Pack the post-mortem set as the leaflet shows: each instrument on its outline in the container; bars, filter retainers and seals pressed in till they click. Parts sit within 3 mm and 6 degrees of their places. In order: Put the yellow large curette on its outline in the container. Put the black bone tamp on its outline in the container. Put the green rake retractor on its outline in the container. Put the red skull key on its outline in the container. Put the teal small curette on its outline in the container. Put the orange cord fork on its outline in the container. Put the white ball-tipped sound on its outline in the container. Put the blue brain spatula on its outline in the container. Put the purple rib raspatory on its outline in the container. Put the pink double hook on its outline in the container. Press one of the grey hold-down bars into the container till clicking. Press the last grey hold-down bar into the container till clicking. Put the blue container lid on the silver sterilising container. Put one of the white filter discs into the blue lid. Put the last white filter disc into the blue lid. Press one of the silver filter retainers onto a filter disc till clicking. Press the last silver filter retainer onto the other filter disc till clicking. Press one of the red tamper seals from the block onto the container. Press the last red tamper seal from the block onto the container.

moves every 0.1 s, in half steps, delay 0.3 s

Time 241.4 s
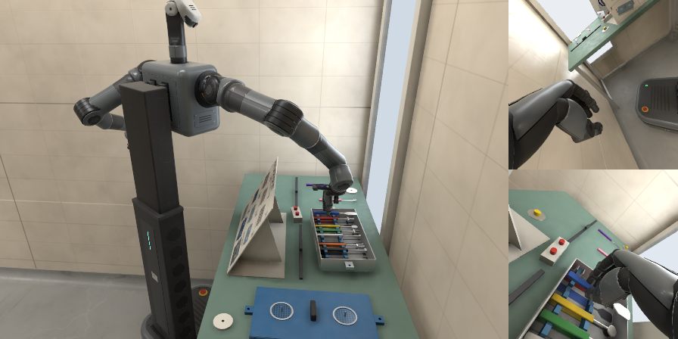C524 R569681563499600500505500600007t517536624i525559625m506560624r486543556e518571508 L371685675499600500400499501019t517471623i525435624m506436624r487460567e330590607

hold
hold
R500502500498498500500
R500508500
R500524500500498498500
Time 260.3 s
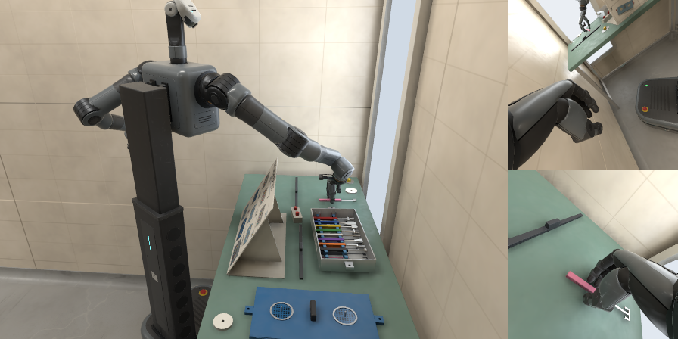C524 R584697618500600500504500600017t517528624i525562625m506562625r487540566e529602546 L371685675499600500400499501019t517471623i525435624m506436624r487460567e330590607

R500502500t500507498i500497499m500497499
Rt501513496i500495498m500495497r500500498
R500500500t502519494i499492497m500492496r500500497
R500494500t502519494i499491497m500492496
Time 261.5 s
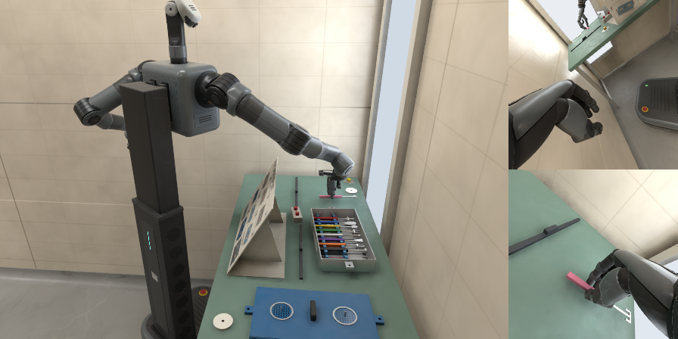C524 R584690618500600500504500600006t517534624i524557624m506557624r487540560e530598541 L371685675499600500400499501019t517471623i525435624m506436624r487460567e330590607

Ri499491497m500492496r500501499
hold
hold
R496484486t502516495r500501499
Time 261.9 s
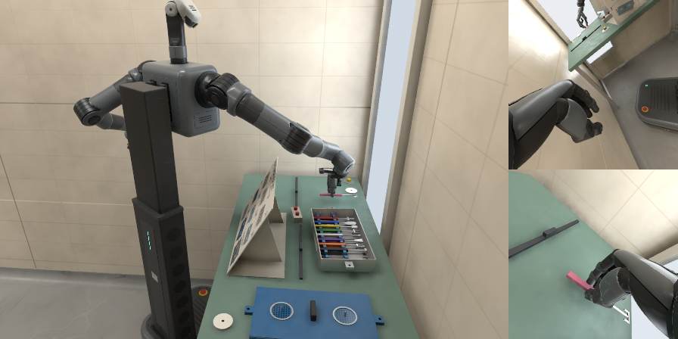C524 R584689618500600500504500600007t517534624i524557624m506557625r487541558e530597541 L371685675499600500400499501019t517471623i525435624m506436624r487460567e330590607

R493468467
R491464435
R486466409i499492497
R482472396
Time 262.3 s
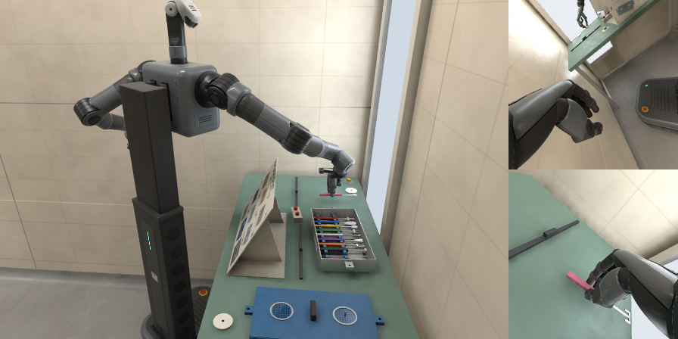C524 R584687616500600500504500600007t517534624i524557625m506557625r486543557e530594537 L371685676499600500400499501019t517471623i525435624m506436624r487460567e330590607

R483478387
R482484385500500500500e473446437
R480486386t502515495m500493497
R480490386
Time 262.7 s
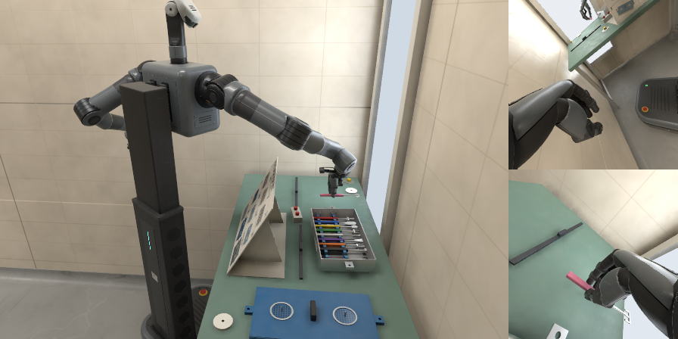C524 R580680593501600500504500600007t517534624i524557625m506557625r486543556e525584520 L371685675499600500400499501019t517471623i525435624m506436624r487460567e330590607

R482494383500500500500
R482496385
R482496385e467472466
R480500384e468478470
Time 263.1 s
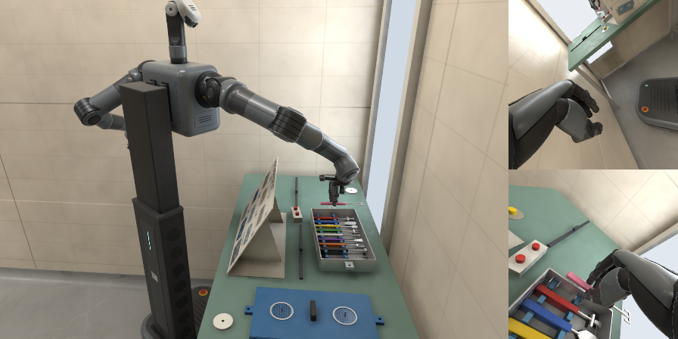C524 R576677568502600500504500600007t517534624i524557625m506557625r486543556e518574509 L371685675499600500400499501019t517471623i525435624m506436624r487460567e330590607

R480502384e466486472
R480504384500500500500e468496476
R483504387e463508477
R484508395498500498500e463522479
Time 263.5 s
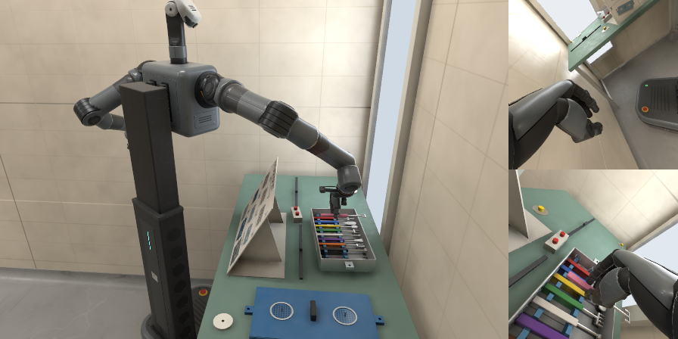C524 R572677546502600501504499600007t517534624i524557625m506557625r486543556e511569502 L371685675499600500400499501019t517471623i525435624m506436624r487460567e330590607

R483510405
R485512423
R490512445
R498510468
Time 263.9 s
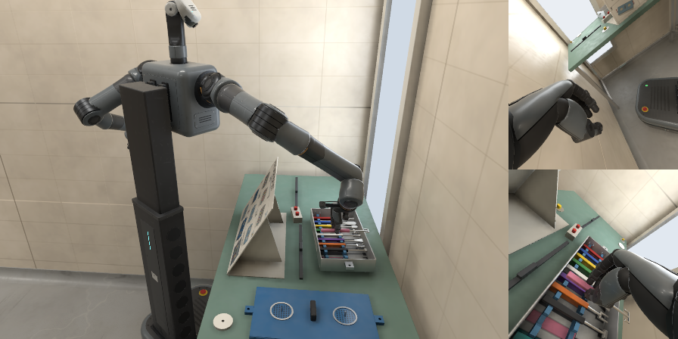C524 R568678520503600500504500600007t517534624i524557625m506557625r486543556e503573497 L371685675499600500400499501019t517471623i525435624m506436624r487460567e330590607

R498508484
R499506492
R499502496
hold
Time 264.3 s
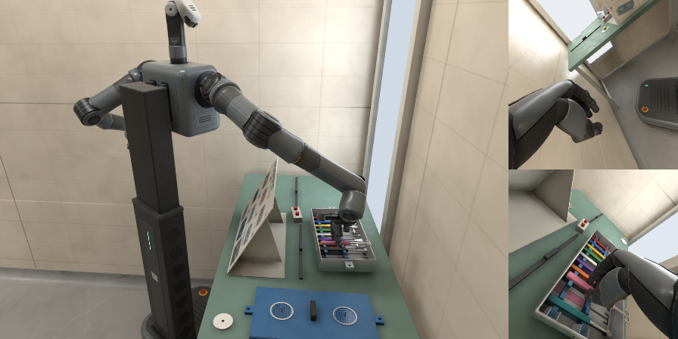C524 R567681511503600500504500600007t517534624i524557625m506557625r486543556e502576497 L371685675499600500400499501019t517471623i525435624m506436624r487460567e330590607

hold
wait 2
R500502500
R500508500
R498524500502500500500
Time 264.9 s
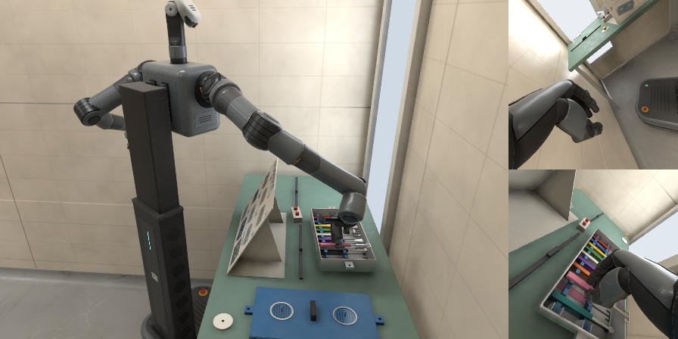C524 R567681511503600500504500600007t517534624i524557625m506557625r486543556e502577497 L371685675499600500400499501019t517471623i525435624m506436624r487460567e330590607

R498538500
R500536500
R502526502
R500518500
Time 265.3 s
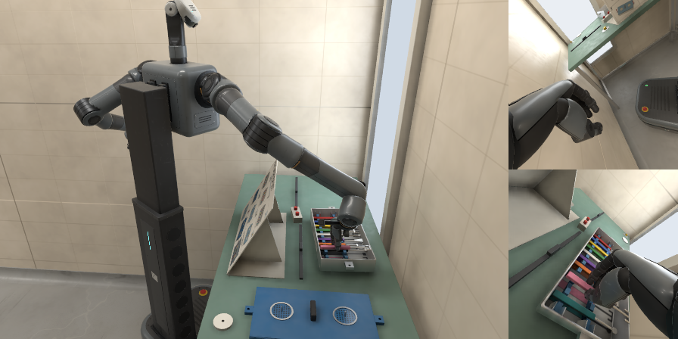C524 R566687511503600501504499600007t517534624i524557625m506557625r486543556e502582499 L371685675499600500400499501019t517471623i525435624m506436624r487460567e330590607

R500512500
R498506500
hold
R500500500
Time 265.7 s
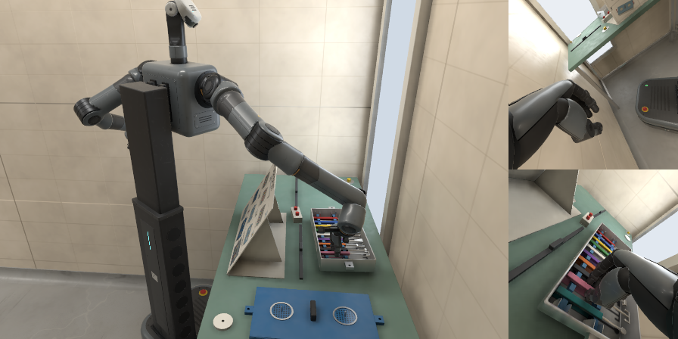C524 R567690511503600501504499600007t517534624i524557625m506557625r486543556e503586501 L371685675499600500400499501019t517471623i525435624m506436624r487460567e330590607

hold
R500500500
hold
Rt502511497i499494498m500494497
R500500500t501504499i500498499m500498499
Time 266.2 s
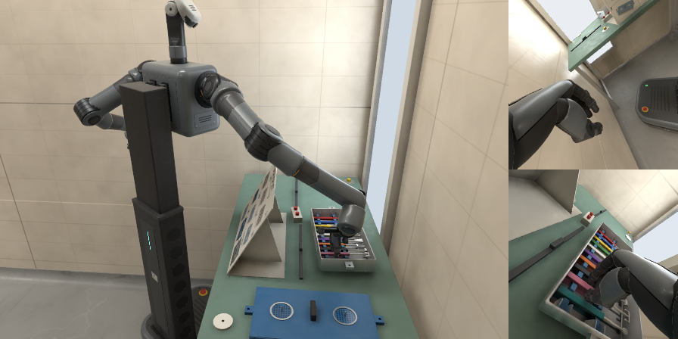C524 R567691511503600501504499600007t517534624i524557625m506557625r486543556e503586501 L371685675499600500400499501019t517471623i525435624m506436624r487460567e330590607

R500502500t500499500i500501500m500501500
Rt500499500i500501500m500501500
R500502500t500499500i500502500m500502500
R500498500t500498500i500502500m500503500
R500492500t500495500i501506500m500507500r500499502
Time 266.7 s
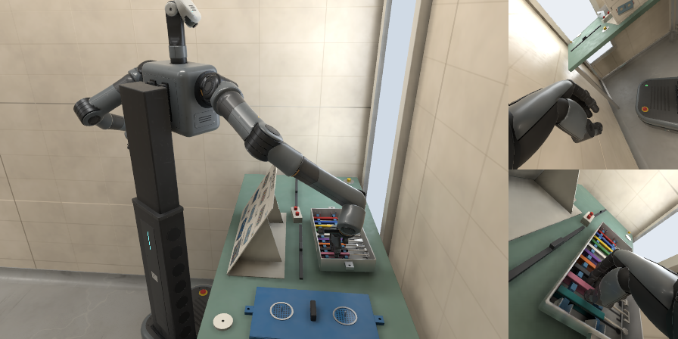C524 R567691511503600501504499600010t517532624i525559625m506559625r486543556e503587501 L371685675499600500400499501019t517471623i525435624m506436624r487460567e330590607

R500480500t500496500r500499505
R500468500t500498500m500503500r500499505e500466486
R500454500r500499505
R500446500r500499505
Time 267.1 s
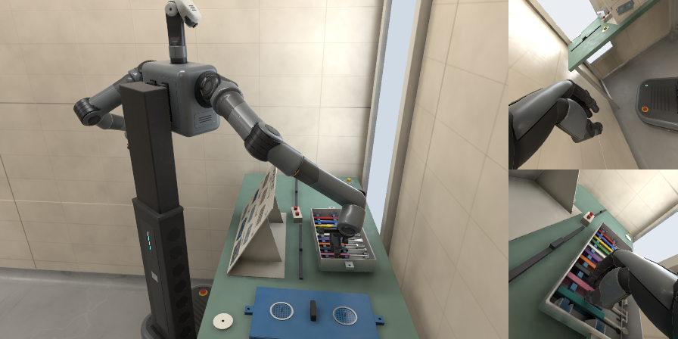C524 R567689511503600501504499600019t517528624i525564625m506564625r487542558e502585500 L371685675499600500400499501019t517471623i525435624m506436624r487460567e330590607

R498454500t500501500r500499504
R498468500r500499503
R500482500
hold
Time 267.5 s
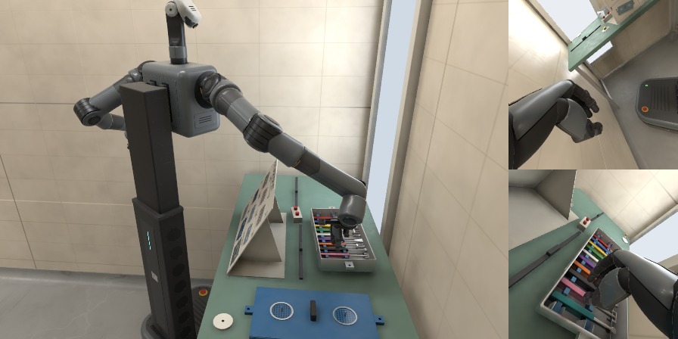C524 R567680511503600500504499600020t517528624i525565625m506565625r487541564e501575497 L371685675499600500400499501019t517471623i525435624m506436624r487460567e330590607

hold
hold
hold
B493500503
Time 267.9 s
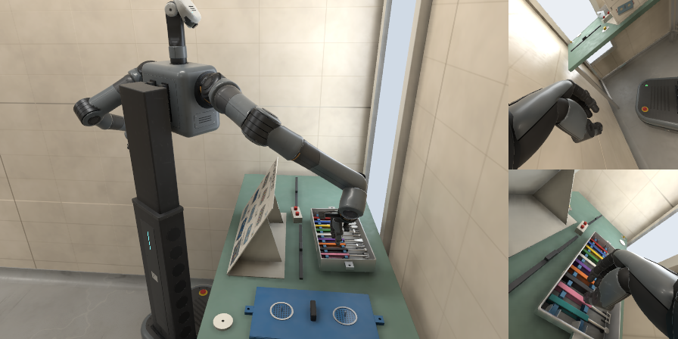C524 R566677511503600501504499600020t517529624i525565625m506565625r487540566e501573496 L371685675499600500400499501019t517471623i525435624m506436624r487460567e330590607

B481500508
B467500513
R493498493 B456500514
B447500517
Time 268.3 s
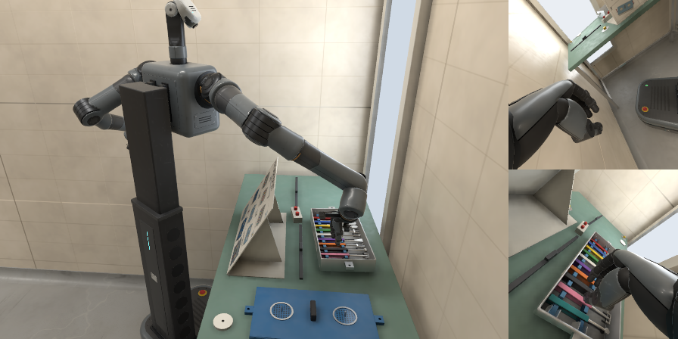C524 R566677512503600500502500600020t517529624i525565625m506565625r487540566e500573495 L368686673499600500400499500019t517471623i525435624m506436624r487460567e327590603

B441499522
R500500500 B438499525
B438499525
B443499523
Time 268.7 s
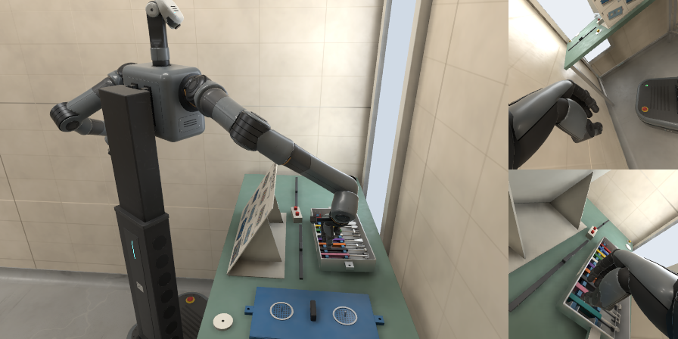C524 R553677503503600501496499600020t517529624i525565625m506565625r487540566e490573484 L344685650499600500400499493019t517471623i525435624m506436624r487460567e311590582

B450499522
B458500518
R502500502 B469500512
B483500507
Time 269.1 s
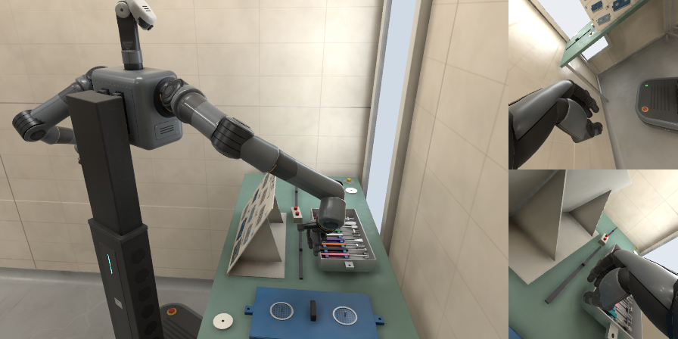C524 R543677496503600501489499599020t517529624i525565625m506565625r487540566e481573472 L325685629500600500401500487019t517471623i525435624m506436624r487460567e295590556

B496500501
R506502508 B501500490
B502500475
R500500498 L502500502 B501500460
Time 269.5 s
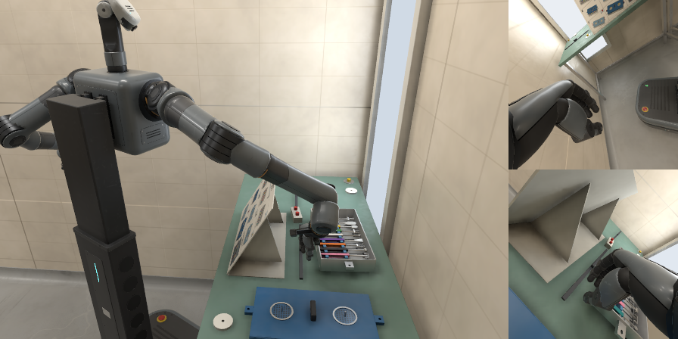C524 R538677491503600502487499599020t517529624i525565625m506565625r487540566e477573466 L318685620500600501401500485019t517471623i525435624m506436624r487460567e290590547

B501500447
B500500438
R498500496 B501500431
B501500427
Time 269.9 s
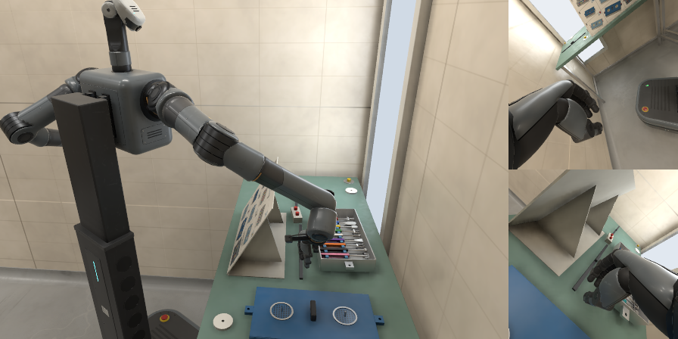C524 R531677472503600501501499600020t517529624i525565625m506565625r487540566e468573457 L330685629499600500400499498019t517471623i525435624m506436624r487460567e291590557

L503500504 B502500426
R500500502 B501500429
B501500434
B501500443
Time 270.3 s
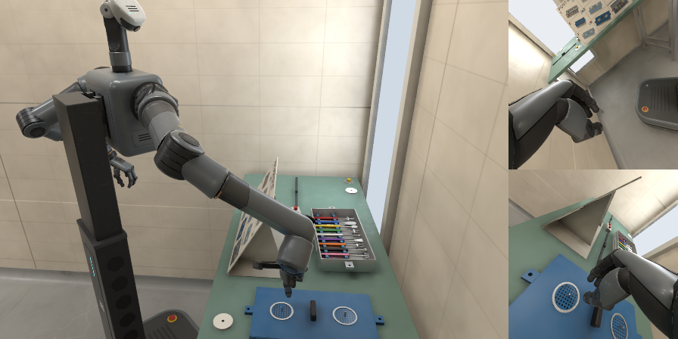C524 R512677441503600500522499597020t517529624i525565625m506565625r487540566e448573440 L350685639499600500402499520019t517471623i525435624m506436624r487460567e296590576

R500500500 B501500453
B500500467
B500500481
R502498504 L498502501 B502500495
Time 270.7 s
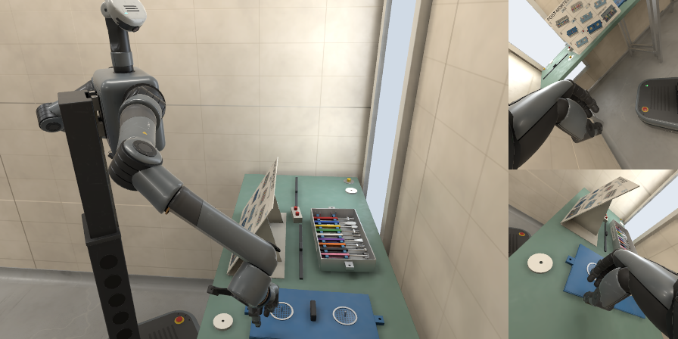C524 R494677421503600500538499593020t517529624i525565625m506565625r487540566e429574430 L366685642499600500406499535019t517471623i525435624m506436624r487460567e303590591

R504500503 B511500502
L500500500 B525500504
R506502503 B540500504
B551500506
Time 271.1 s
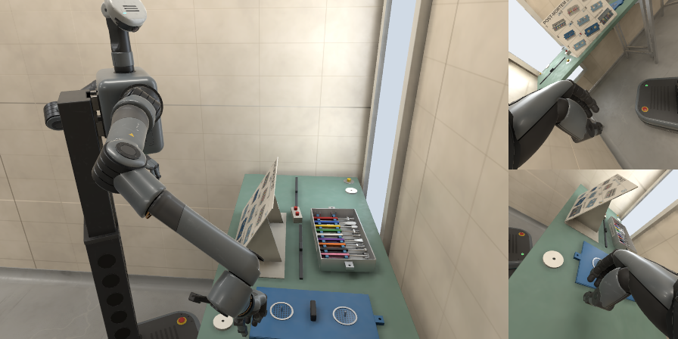C524 R493677420504600500540499592020t517529624i525565625m506565625r487540566e426574429 L370685643500600501407500537019t517471623i525435624m506436624r487460567e307590594

B557501507
B558501506
B556500504
B548500501
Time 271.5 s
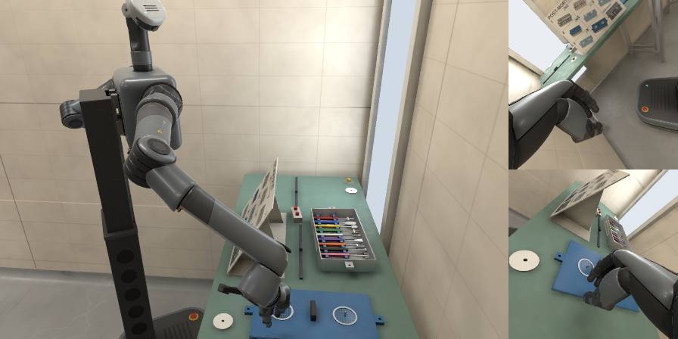C524 R514677429503600500539499592020t517529624i525565625m506565625r487540566e447574438 L387685651499600500407499536019t517471623i525435624m506436624r487460567e325590601

B538500502
B525500503
hold
hold
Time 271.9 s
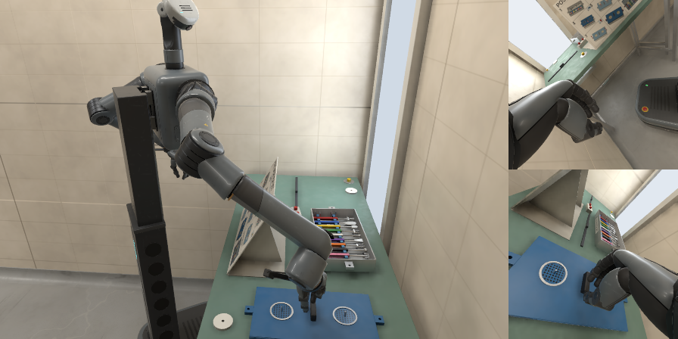C524 R535677439503600499538500593020t517529624i525565625m506565625r487540566e467574447 L406685660499600500406499535019t517471623i525435624m506436624r487460567e344590609

hold
hold
hold
hold
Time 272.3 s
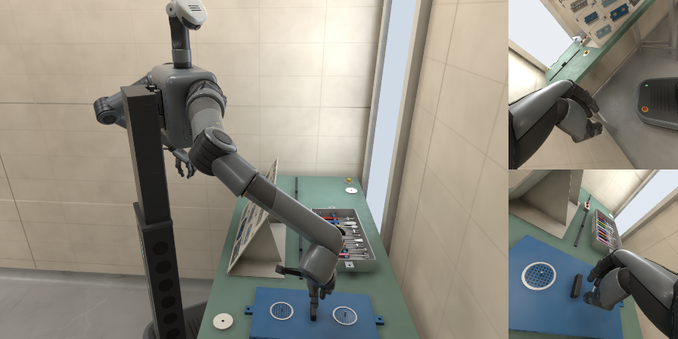C524 R536677441503600500537499593020t517529624i525565625m506565625r487540566e470573449 L407685661500600501406499535019t517471623i525435624m506436624r487460567e346590610

hold
hold
hold
R498498522500496500500t500498500i500502500m500502500
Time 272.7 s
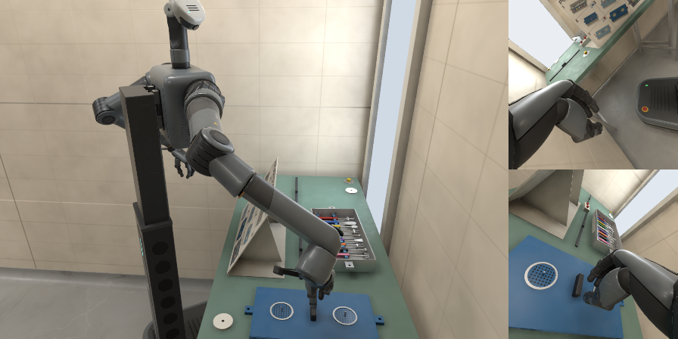C524 R537677441503600500537499593020t517529624i525565625m506565625r487540566e470574449 L408685661499600500406499535019t517471623i525435624m506436624r487460567e346590610

R501500549500488500500t500493500i501507500m500507500
R504500572500472500500t500492500i501507500m500508500
R504500586500456500500e526490502
R505502592500444500500
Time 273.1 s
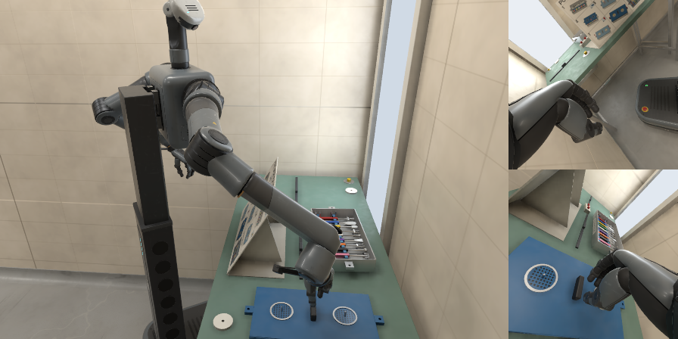C524 R536677447503600500531499595028t517525624i526569625m506569625r487540566e470572448 L407685661499600501406499535019t517471623i525435624m506436624r487460567e346590610

R503504589498440501500
R502502587499438503500
R502502582501438502500
R503504580500436500500
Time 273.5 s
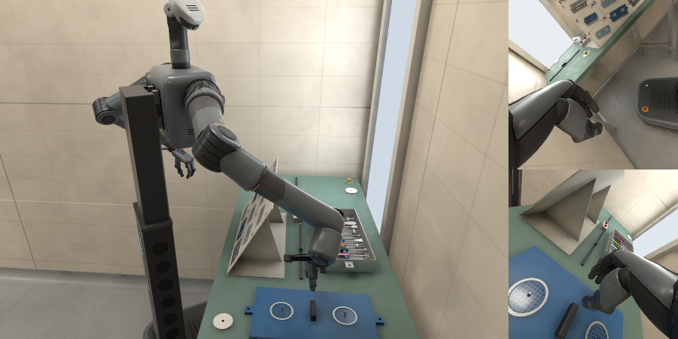C524 R537678467502600500490500599035t517521624i526572625m506573625r487540566e476572449 L408685661499600500406499535019t517471623i525435624m506436624r487460567e346590610

R501506580500438500500
R503504580499438503500e543530523
R503506580498438501500e545532526
R503508580500438500500
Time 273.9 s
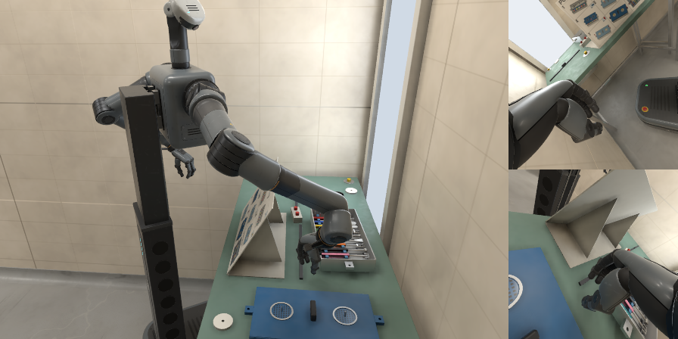C524 R538679485502600501445500583035t517521624i526572625m506573625r487540566e484577453 L408685661499600500406499535019t517471623i525435624m506436624r487460567e346590610

R502510582500438500500
R502510587498440501500
R501512589498442501500
R503516589500446500500
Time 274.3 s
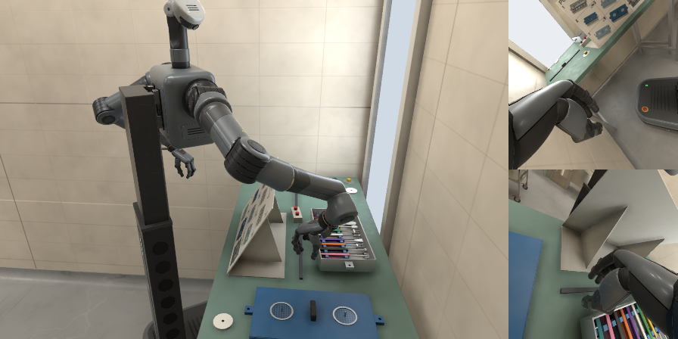C524 R538681502501600501413500549035t517521624i526572625m506573625r487540566e494585459 L408685661499600500406499535019t517471623i525435624m506436624r487460567e346590610

R502518582499454498500
R501520567497472499500
R500522552500488500500
R500520531
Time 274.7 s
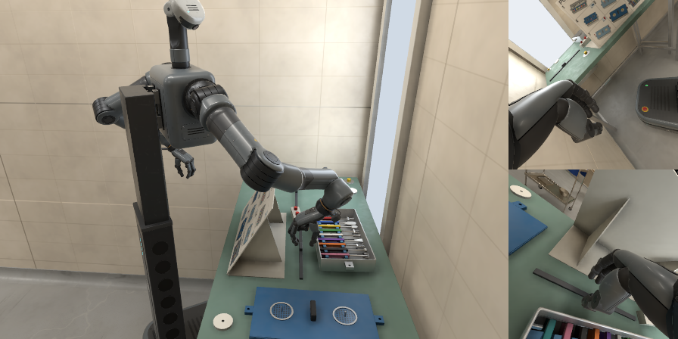C524 R539684519501600500401501516035t517521624i526572625m506573625r487540566e503596470 L408685661499600500406499535019t517471623i525435624m506436624r487460567e346590610

R500514513
R498508505
R499504503
R500502500
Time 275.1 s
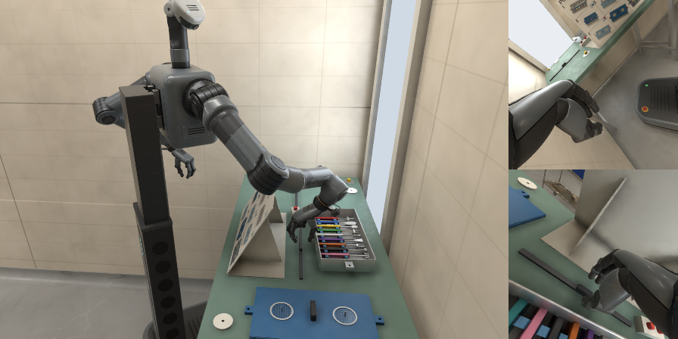C524 R539688526500600500401500511035t517521624i526572625m506573625r487540566e505601476 L408685661499600500406499535019t517471623i525435624m506436624r487460567e346590610

hold
hold
R497514499t500508500i500495500m500495500
R493528499498500501500
R494528501t500508500i500495500m500494500
